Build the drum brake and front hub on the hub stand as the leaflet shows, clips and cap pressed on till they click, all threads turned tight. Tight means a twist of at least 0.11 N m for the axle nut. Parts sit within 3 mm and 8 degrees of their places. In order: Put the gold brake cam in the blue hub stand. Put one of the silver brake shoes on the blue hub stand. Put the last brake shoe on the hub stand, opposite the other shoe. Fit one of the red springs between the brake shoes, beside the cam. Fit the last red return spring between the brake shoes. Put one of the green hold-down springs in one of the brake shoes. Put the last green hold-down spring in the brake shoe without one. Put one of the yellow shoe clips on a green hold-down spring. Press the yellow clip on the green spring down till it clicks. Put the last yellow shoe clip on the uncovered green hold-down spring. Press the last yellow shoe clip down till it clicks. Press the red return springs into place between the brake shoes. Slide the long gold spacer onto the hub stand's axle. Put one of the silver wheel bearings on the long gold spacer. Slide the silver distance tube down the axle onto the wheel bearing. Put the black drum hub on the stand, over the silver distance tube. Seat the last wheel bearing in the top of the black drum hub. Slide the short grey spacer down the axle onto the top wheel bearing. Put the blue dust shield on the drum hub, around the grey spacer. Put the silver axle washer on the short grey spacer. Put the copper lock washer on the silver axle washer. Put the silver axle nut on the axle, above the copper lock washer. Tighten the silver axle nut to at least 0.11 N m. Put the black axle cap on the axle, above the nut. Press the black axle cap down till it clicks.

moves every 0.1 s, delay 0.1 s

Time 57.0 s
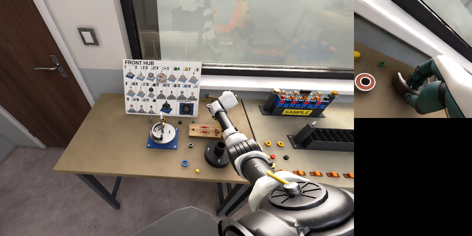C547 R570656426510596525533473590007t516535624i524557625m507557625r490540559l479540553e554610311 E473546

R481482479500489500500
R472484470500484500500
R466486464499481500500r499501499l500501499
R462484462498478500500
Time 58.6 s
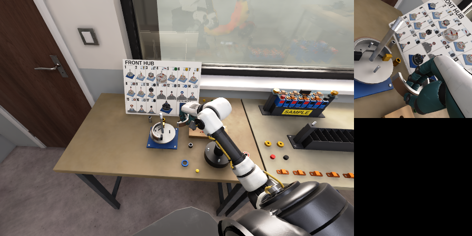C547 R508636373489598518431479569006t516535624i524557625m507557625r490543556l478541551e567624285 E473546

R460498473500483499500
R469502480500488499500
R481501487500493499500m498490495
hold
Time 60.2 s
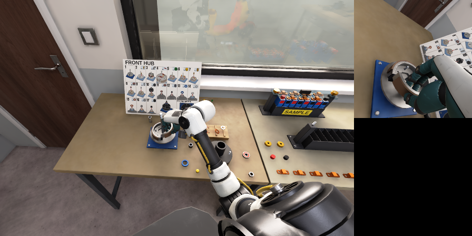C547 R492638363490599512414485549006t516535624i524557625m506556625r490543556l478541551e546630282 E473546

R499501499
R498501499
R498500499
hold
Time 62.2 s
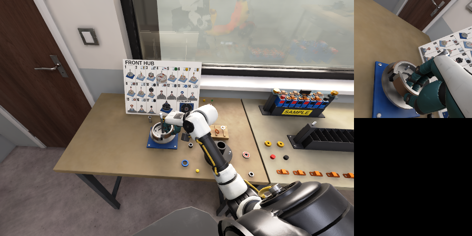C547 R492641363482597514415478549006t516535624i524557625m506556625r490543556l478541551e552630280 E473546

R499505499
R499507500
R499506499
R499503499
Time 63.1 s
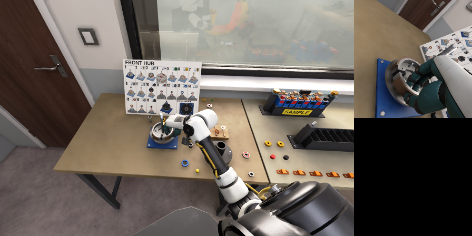C547 R492645363482597515416477548006t516535624i524557625m506556625r490543556l478541551e553631278 E473546

Rt500498500i500502500m500502500
Rt500496500i500504500m500504500
Rt500494500i500508500m500509500r500499502l500499502
Rt500494500m500508500r500500504l501497503
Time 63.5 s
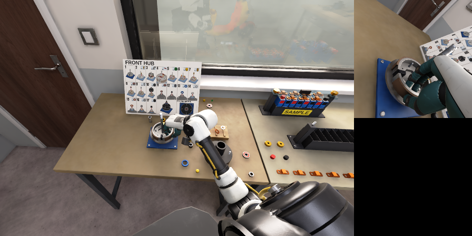C547 R492645363481597515416476548012t515532624i523559625m506558625r490543556l478541551e552631278 E473546

Rt500498500r500499504l500498505
Rm501505500
Rm501505500r500497504l500500502
R498498500500499500500m501506501r500498504l501500502
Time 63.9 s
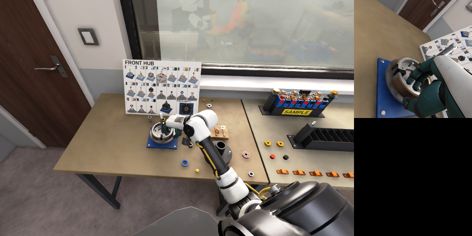C547 R492645363481597515416476548022t515528624i524565625m506563625r490542561l478539556e553631278 E473546

Rr500499505
Rm501506501r500500502l501500502
R497497500500500500500m500506501r500500502l500500502
hold
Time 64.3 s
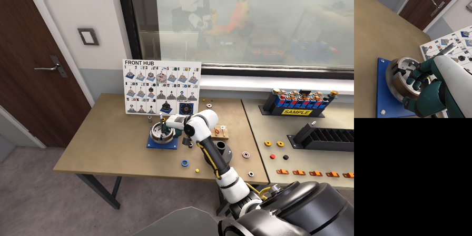C547 R492645363481597515416476548022t515528624i524566625m506564625r490540565l479539558e553631278 E473546

Rm500507501
R497493500
R498484499m501507501
R504481504500499500500m501507501
R513485512499498499500
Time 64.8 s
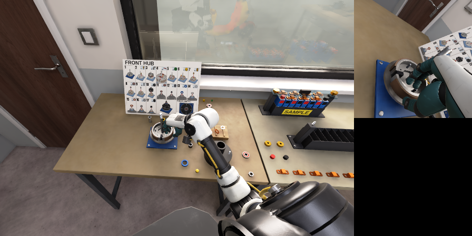C547 R493642363481597515416476548023t515528624i524566625m506567625r490540566l478539559e554630279 E473546

R521492518498497498500m500502501
R523496519498497499500m500496500
R518498514m499495499
R508498506499499500500
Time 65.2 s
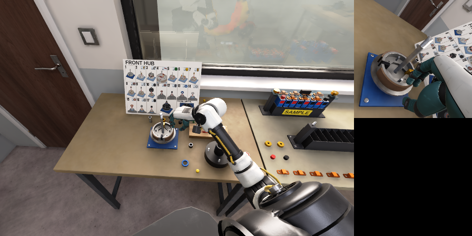C547 R502639370482598512414478546025t515528624i524566625m507569626r490540566l478539559e565623287 E473546

Rm500498500
R498498499m500499500
hold
Rt500499500i500502500m500499499
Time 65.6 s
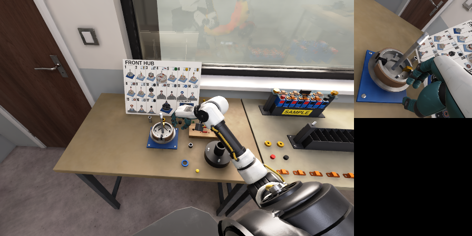C547 R503639371481598511413478545023t515528625i524566625m506566625r490540566l478539559e568622289 E473546

Rt499491501i499512502m499491494
Rt499477502i497526502m499481478
Rt500470500i494530500m500480462
Rt501471497i494526496m501487462
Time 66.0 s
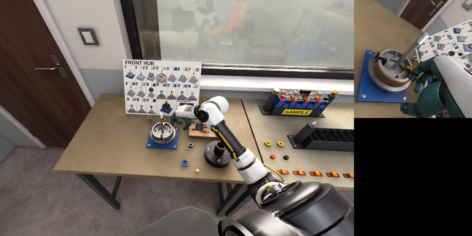C547 R503639371481598511413478545040t514512627i522585628m505550609r490540566l478539559e568621289 E473546

Rt501481497i495515496m501497478
Rt500490498m500499490
Rm500500495
Rm500501495
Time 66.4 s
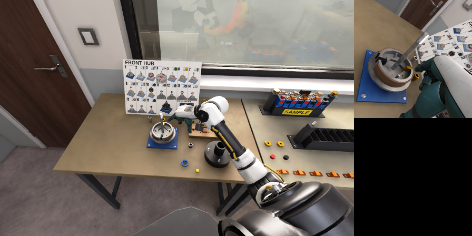C547 R503639371481598511413478545071t515488623i516605624m506543578r490540566l478539559e568622289 E473546

R506500501499498499500t500511501i499489501m500501497
R518502504496494497500
R532506509493490496500t500512500i500487500
R542512512491486495500t500509496i500487489
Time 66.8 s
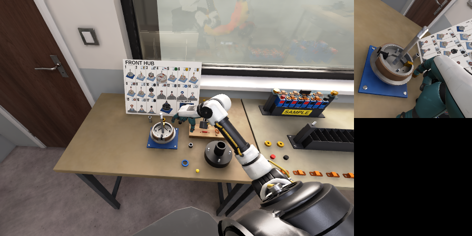C547 R508640372484598506410482541056t515498624i515595625m506544574r490540566l478539559e571619291 E473546

R547517513491484494500t500511489i501486484
R547519513491484493500t501512484i501489485
R541517510492486493500t501510486i501491492
R531513507494489494500t501512492i501492498
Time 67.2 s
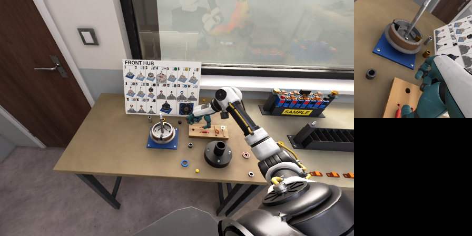C547 R529649377494599489402496519030t516515609i516576608m506544574r490540566l478539559e574608303 E473546

R519507504496492496500t500505497i501498498m500500499r500500499
R508502501t500503499i500497500m501500500r500501500
Rt500502500m500500501r500501500
Rm500500501r500500501
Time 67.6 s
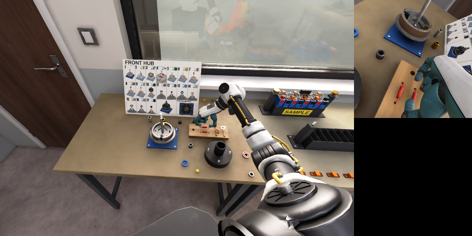C547 R535651378498599485401500512021t516521606i517571608m506544574r490541566l478539559e571607307 E473546

Rt500502500
Rt500503499i501495498m500500499r500500499
R500499498t501500500i500499500r500500499
R500504495t501500500i500501500
R500508491
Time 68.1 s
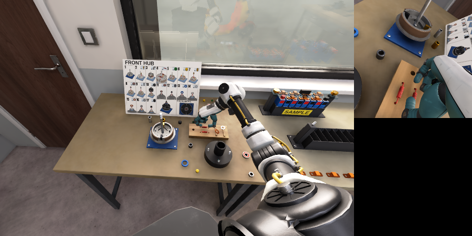C547 R535652378498599485401500512016t517524606i517567607m506544574r490540566l478539559e571607307 E473546

R499510490
R500509492
R500508495
R499507498
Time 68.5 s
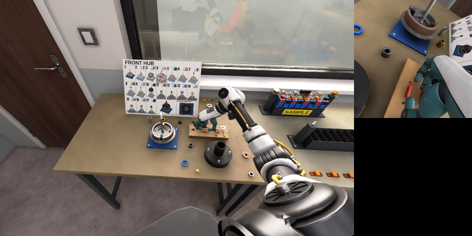C547 R535656375498599485401500513018t517524606i517570607m506544574r490540566l478539559e573609304 E473546

hold
R499500499
Rt499500501
Rt499505501i500496501
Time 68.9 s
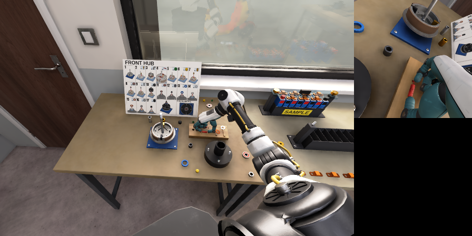C547 R535658375498599485401500512018t518524606i517569607m506544574r490540566l478539559e572609304 E473546

R500500499
Rt500505500i500496500
Ri501495500
Rt500497500
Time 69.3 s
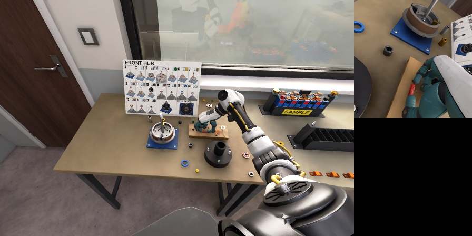C547 R535658375498599485401500512013t517527606i517566608m506544574r490540566l478539559e572609304 E473546

Rt500498500i500500501
Rt500501499i500499499m500500499r500500499l500500499
Rt500503499i500499499m500500497r500500497l501500497
Rt500504499i500498499
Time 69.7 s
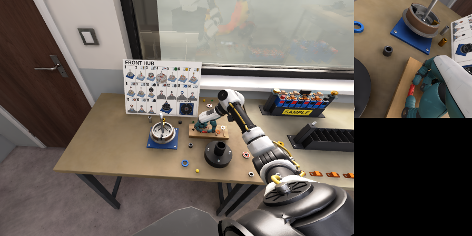C547 R535658375498599485401500512013t517526606i518564607m506544573r490540565l478539559e572609304 E473546

Rt500503500m500500497r500500497l501501497
Ri500496499m500500497r500500497l501501498
Rm500500497l500501498
Rm500500497r500501497l500501498
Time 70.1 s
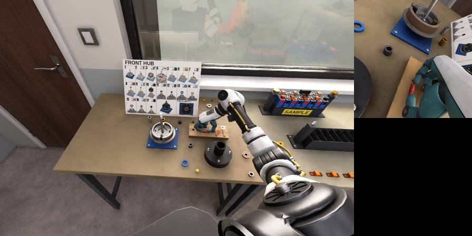C547 R535658375498599485401500512011t517528606i518565607m506544570r490540562l479540555e572609304 E473546

R499498499t500501499m500500497
R499496499i501497499m500500499
R499492499
R500487499m500500501r500500501l500500501
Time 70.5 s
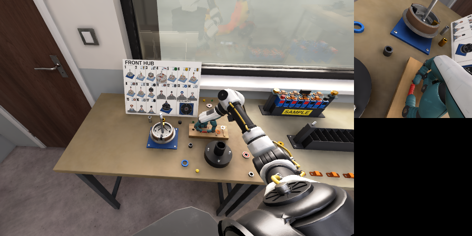C547 R535657375498599485401500512011t518528606i518565608m506544566r490541559l479541553e572609304 E473546

R500488499m500500501
Rm500500501
Ri500498499m500500501
Rt499500500m500500501r499500501l500500501
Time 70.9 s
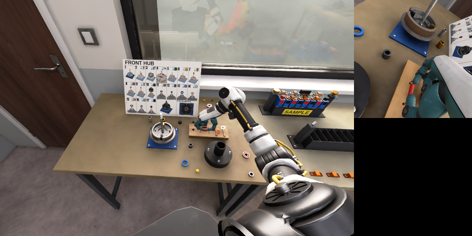C547 R535654375498599485401500512011t517528606i518565608m506544567r490541560l478541554e574608304 E473546

hold
hold
Rt500501500i500497500m500500501
R500497498
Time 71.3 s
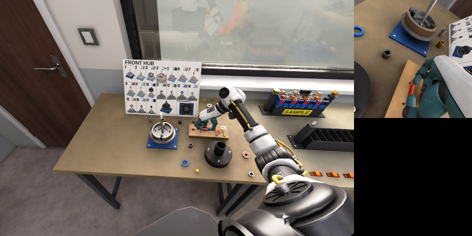C547 R535654375498599485401500512012t517528606i518564607m506544568r490541561l478541555e574608304 E473546

hold
R500498499
hold
hold
R488495500
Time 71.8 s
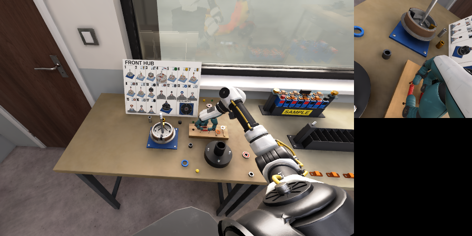C547 R535654375498599485401500512011t517528607i518564608m506544569r490541561l478541555e574608304 E473546

R475491502
R462484503499500500500
R455480504
R451477505499500500500t501501499
